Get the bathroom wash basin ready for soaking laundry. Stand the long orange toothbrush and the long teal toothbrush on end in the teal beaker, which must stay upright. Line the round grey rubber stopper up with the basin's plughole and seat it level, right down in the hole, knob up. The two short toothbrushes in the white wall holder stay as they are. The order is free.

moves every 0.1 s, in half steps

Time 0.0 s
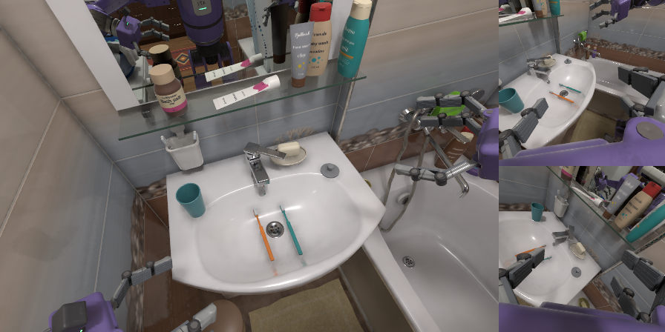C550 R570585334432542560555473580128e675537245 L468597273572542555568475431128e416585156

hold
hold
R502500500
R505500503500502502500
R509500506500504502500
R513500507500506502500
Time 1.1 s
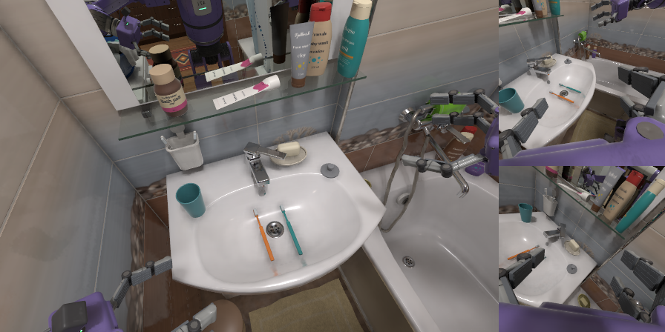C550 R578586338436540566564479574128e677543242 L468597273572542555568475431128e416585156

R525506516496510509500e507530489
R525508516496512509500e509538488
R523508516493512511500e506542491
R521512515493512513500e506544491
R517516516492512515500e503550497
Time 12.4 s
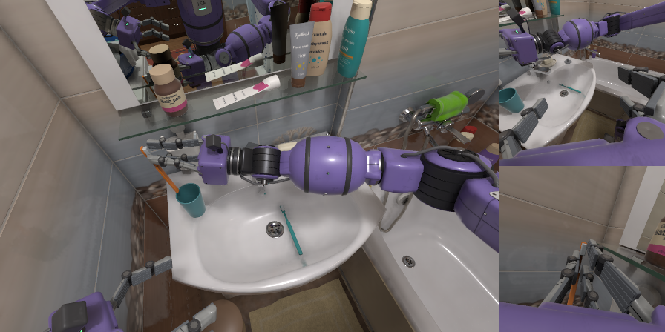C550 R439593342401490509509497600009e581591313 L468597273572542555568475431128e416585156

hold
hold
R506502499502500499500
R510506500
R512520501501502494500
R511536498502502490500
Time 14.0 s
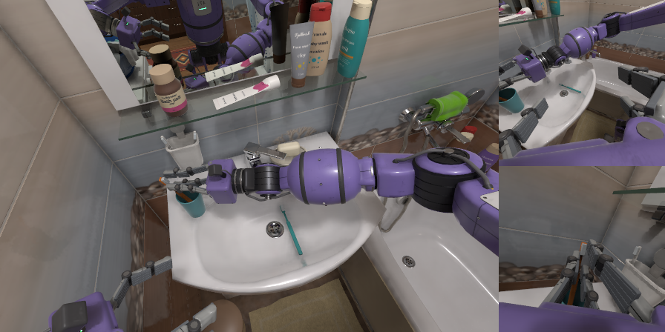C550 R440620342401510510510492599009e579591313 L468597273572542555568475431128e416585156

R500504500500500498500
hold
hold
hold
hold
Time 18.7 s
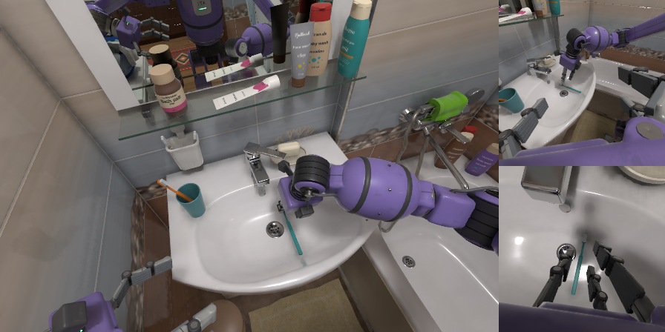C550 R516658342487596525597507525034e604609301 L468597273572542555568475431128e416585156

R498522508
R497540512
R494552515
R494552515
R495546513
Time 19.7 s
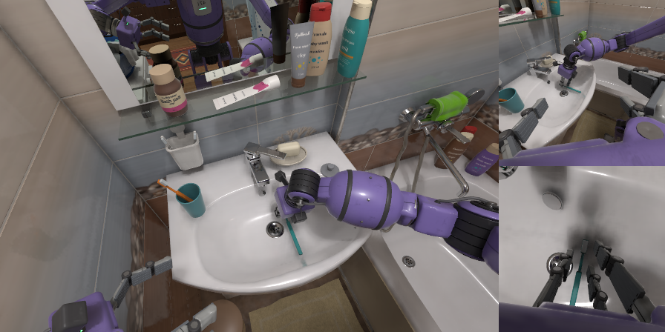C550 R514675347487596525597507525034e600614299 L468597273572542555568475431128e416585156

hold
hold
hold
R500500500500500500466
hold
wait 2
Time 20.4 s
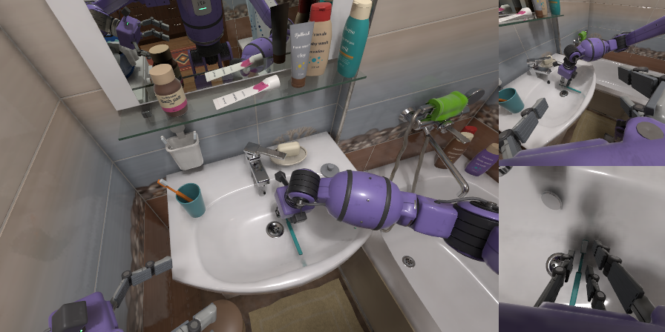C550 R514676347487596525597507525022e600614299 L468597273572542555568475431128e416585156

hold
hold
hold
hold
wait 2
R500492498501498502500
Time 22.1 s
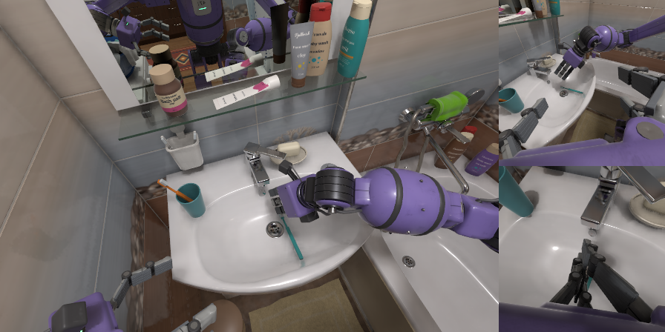C550 R506646339457581540586522547000e613611297 L468597273572542555568475431128e416585156

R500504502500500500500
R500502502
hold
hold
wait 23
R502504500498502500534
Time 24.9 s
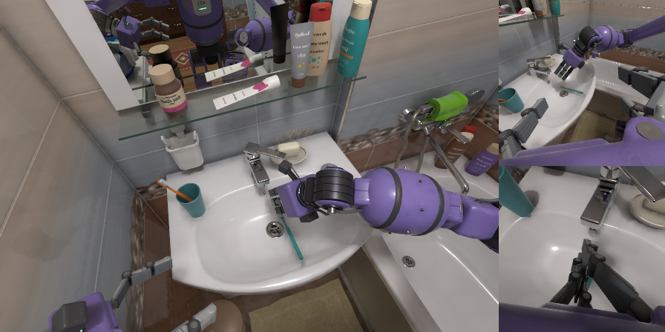C550 R506646340457581540586522547000e613611297 L468597273572542555568475431128e416585156

R506508501495502497500
R510512500489504493500
R514516501484506490500
R518524502480508487500
R522528503479510485500
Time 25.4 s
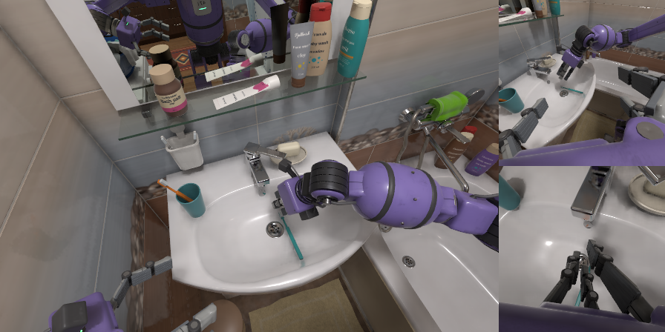C550 R509651340465588532589521540019e611610299 L468597273572542555568475431128e416585156

R522528503477510484500
R522526503477508486500
R518522502478508487500
R516520500482508488500
R512514501490504491500
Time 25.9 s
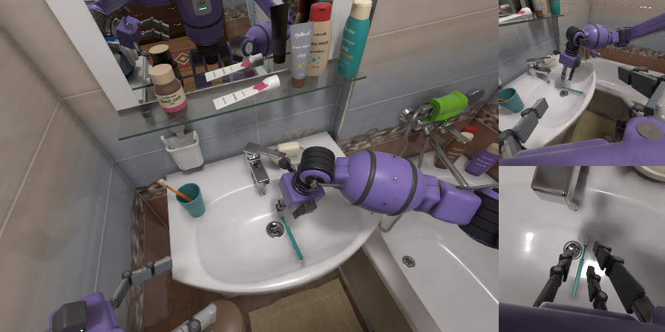C550 R515658341480597515595515528034e606608302 L468597273572542555568475431128e416585156

R506508499495502495500
R502504499497502497500
hold
hold
R500510502
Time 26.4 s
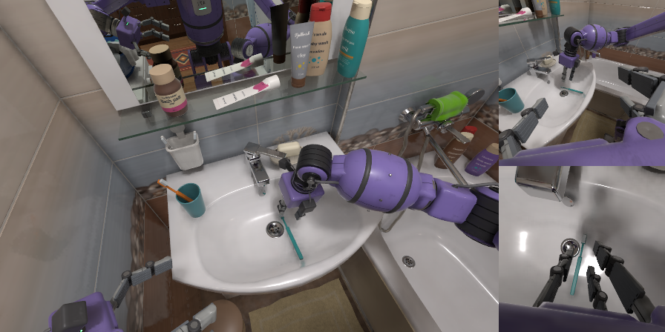C550 R516659341482598513595514527034e605608302 L468597273572542555568475431128e416585156

R497522503
R495542503500502500500
R493554504500504500500
R492556506
R492548506
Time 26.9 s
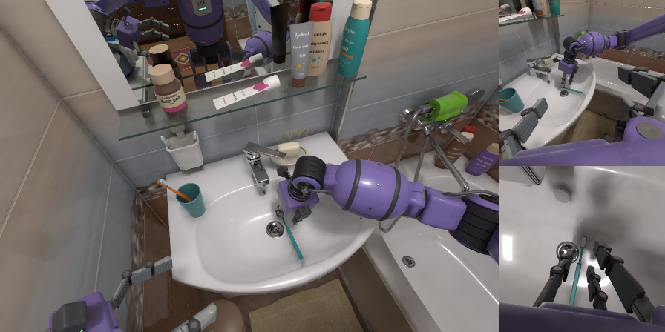C550 R514670342483598513596514525034e602612300 L468597273572542555568475431128e416585156

R495536503
R496526501
R498516501
R498510500
R500504500
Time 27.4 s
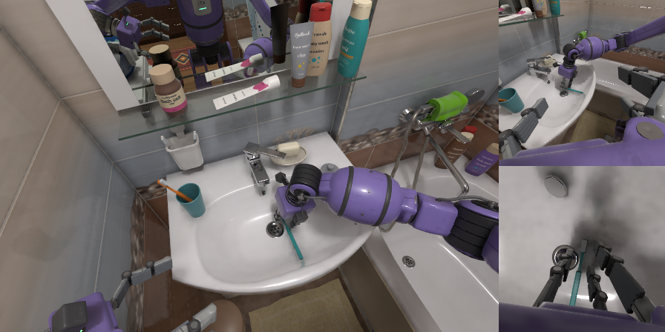C550 R513677343483598513596514525034e600614299 L468597273572542555568475431128e416585156

hold
hold
hold
R500500500500502500466
hold
hold
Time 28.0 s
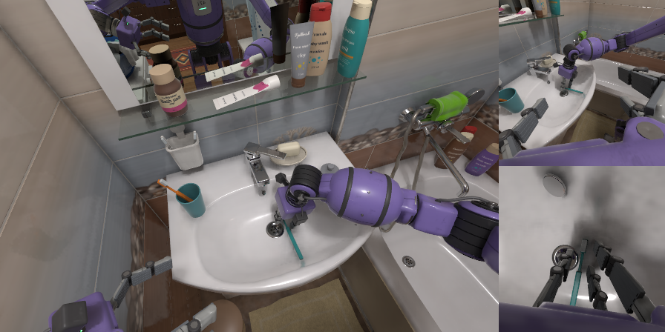C550 R513677342483598513596514524034e600614299 L468597273572542555568475431128e416585156

hold
hold
hold
hold
hold
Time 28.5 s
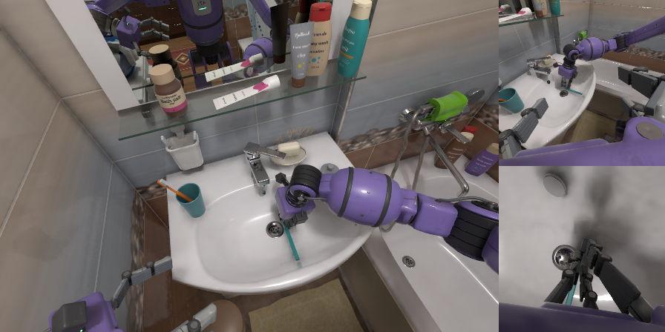C550 R513677342483598513596514524003e600614299 L468597273572542555568475431128e416585156

hold
hold
hold
R500500502500500500534
hold
R500500500
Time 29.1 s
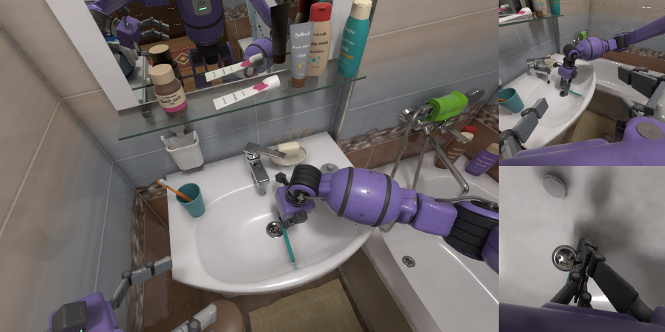C550 R513677343483598513596514524000e600614299 L468597273572542555568475431128e416585156

hold
hold
hold
hold
hold
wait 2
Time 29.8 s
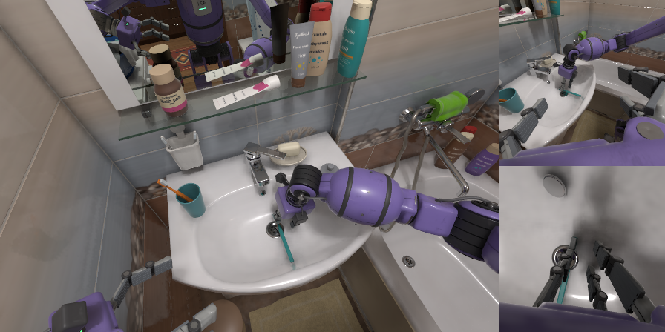C550 R513677343483598513596514524034e600614299 L468597273572542555568475431128e416585156

R500492498
R502484499
R505470497
R508458494498500500540
R508454494498500500540
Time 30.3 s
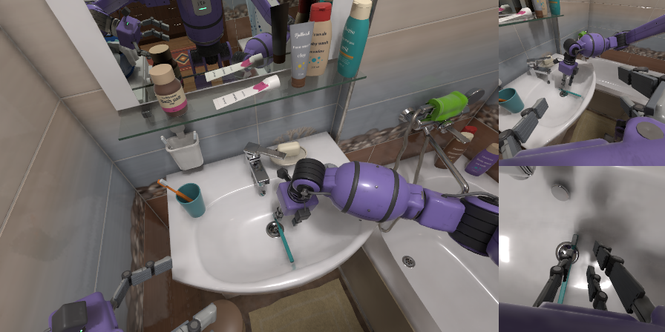C550 R514669341483598513596514524034e602612300 L468597273572542555568475431128e416585156

R507458496500500500540
R505464495500498500540
R507464496500500500539
R507466497
R505468497
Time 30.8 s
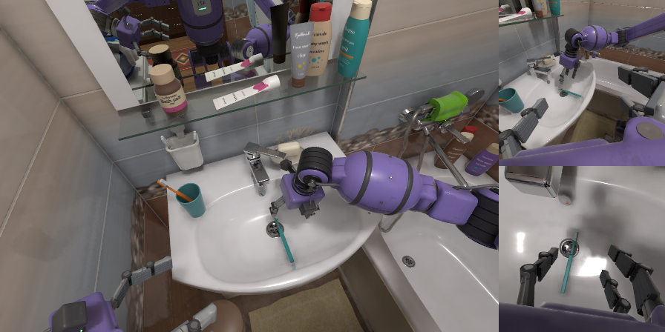C550 R516659340483598513596514524090e605608302 L468597273572542555568475431128e416585156

R503478497
R502488499
R502494499
hold
hold
hold
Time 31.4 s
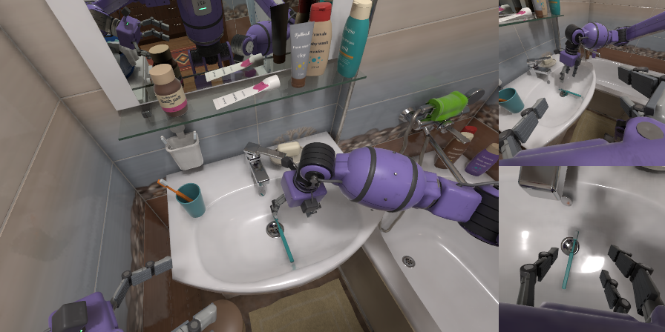C550 R517656340483598513596514524090e606607303 L468597273572542555568475431128e416585156

R496504501500500500460
R494508501500500500460
R489516502498500500460
R485522501498502500460
R482526500500502500460
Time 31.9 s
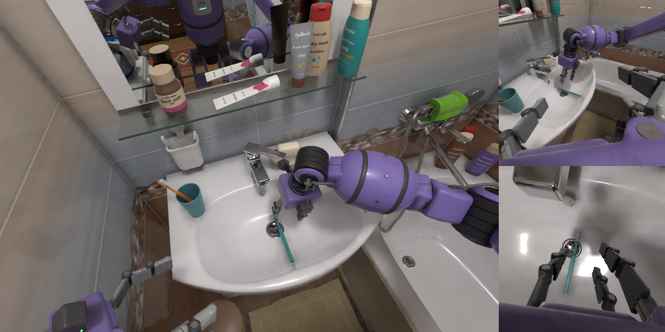C550 R514660340483598512596514523051e603608302 L468597273572542555568475431128e416585156

R481526502502502500476
R481526502
R483526502500502500500
R485526501
R485526501
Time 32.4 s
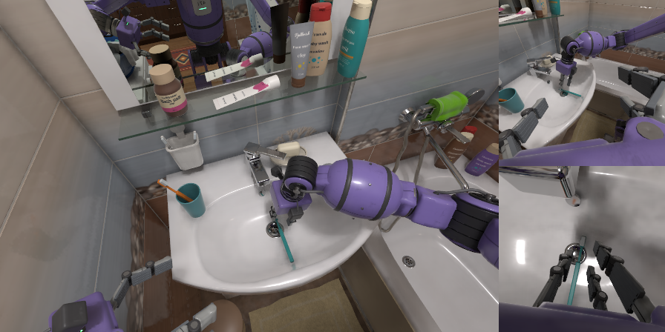C550 R509668340483598513597514522034e598611301 L468597273572542555568475431128e416585156

R489528504
R493530504
R495528503
R498526501
R497520503
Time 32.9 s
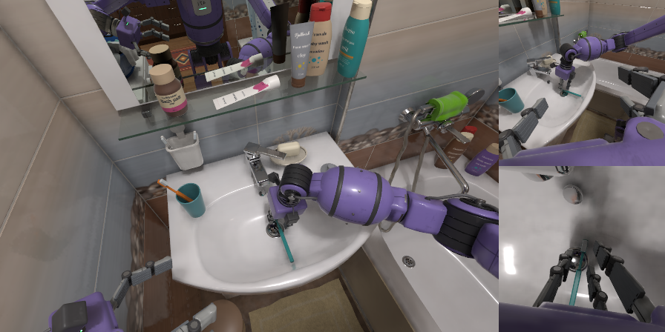C550 R507675341483598513597514522034e595613300 L468597273572542555568475431128e416585156

R498512501
hold
R500502500
hold
R500500500
R500498500500500500466
hold
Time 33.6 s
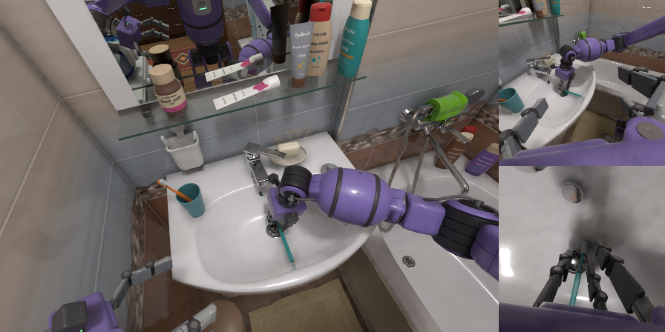C550 R507676342483598513597514522034e595614300 L468597273572542555568475431128e416585156

R500500500
hold
hold
hold
hold
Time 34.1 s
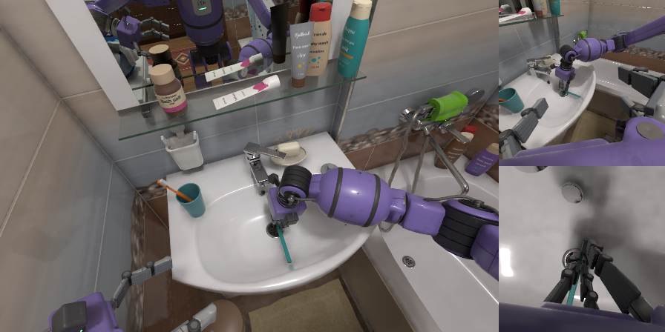C550 R507676342483598513597514522007e595614300 L468597273572542555568475431128e416585156

hold
R500502500500502500518
hold
hold
hold
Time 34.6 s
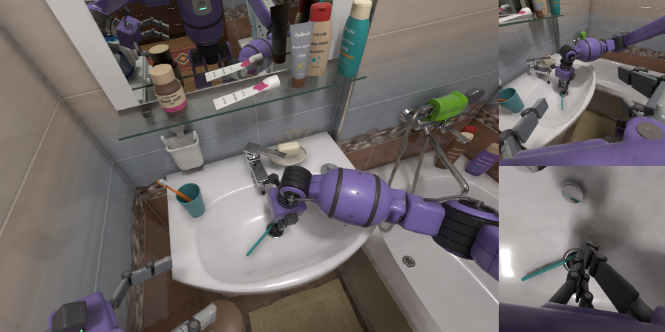C550 R507676341483598513597514521001e595614300 L468597273572542555568475431128e416585156

hold
hold
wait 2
R500502502
R500508502
R500508500
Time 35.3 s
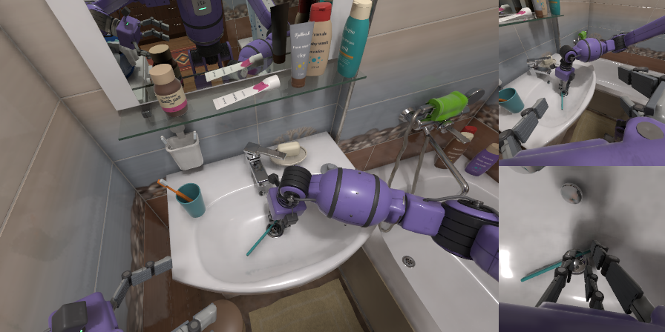C550 R507677342483598513597514521024e594614299 L468597273572542555568475431128e416585156

R500504500
hold
R500500500500500500476
hold
hold
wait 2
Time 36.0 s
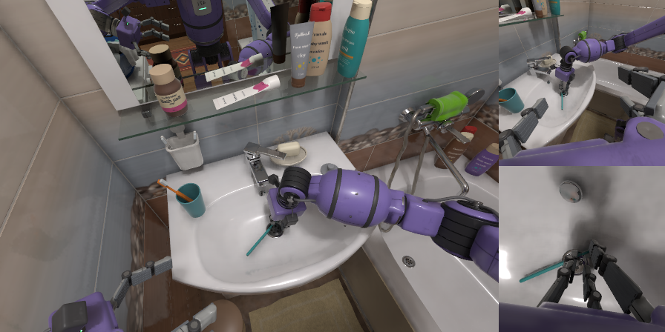C550 R507678342483598513597514521010e594614299 L468597273572542555568475431128e416585156

hold
hold
hold
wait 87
R500494498
R503486497500500500540
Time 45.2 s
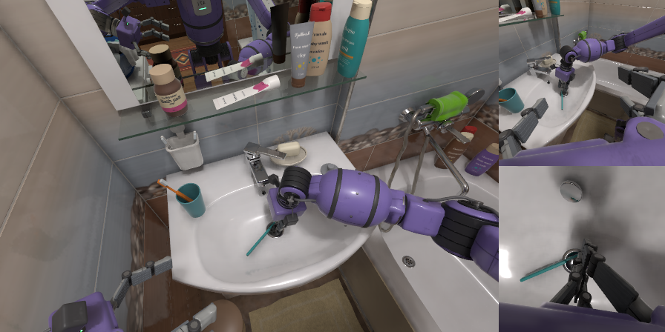C550 R507677341483598513597514521000e595614299 L468597273572542555568475431128e416585156

R506472491500502500500
R510464486498506500500
R510458482498514500500
R511460480498520500500
R506470485498526500500
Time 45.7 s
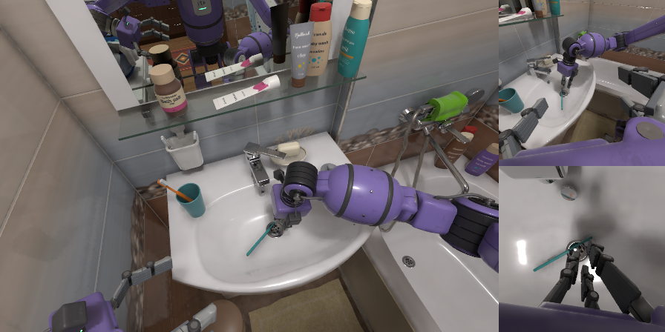C550 R510666337485598514599514509020e598613300 L468597273572542555568475431128e416585156

R501482494498530500500
R496490499498534500500
R493494503498534500500
R493496503498534500500
R493494503498534500500
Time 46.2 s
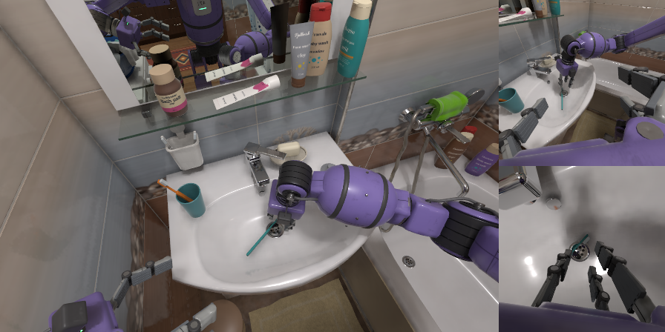C550 R509664337490598516596514477040e594615299 L468597273572542555568475431128e416585156

R493494503498534500500
R493494503499534498500
R493496503498534500500e481490510
R495496505498534500500
R495496503498534500500e485486511
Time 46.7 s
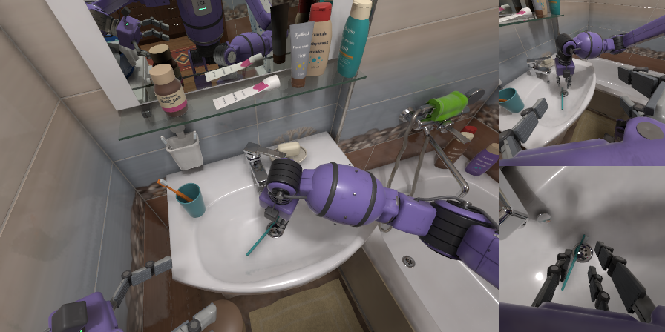C550 R507663338496599517583513446040e589614300 L468597273572542555568475431128e416585156

R494496501498532500500e487482513
R495496503500522500500
R498498501500512500500
R500498500500506500500
hold
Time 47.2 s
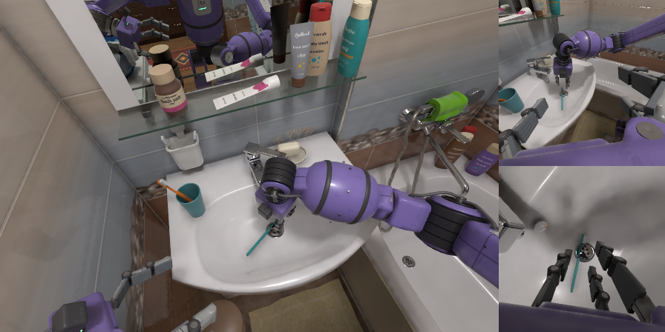C550 R506662338499599517574512434040e586612301 L468597273572542555568475431128e416585156

hold
hold
R500510502498504501494
R499522504496508501500
R501538506491512502500
R500550510488516505500
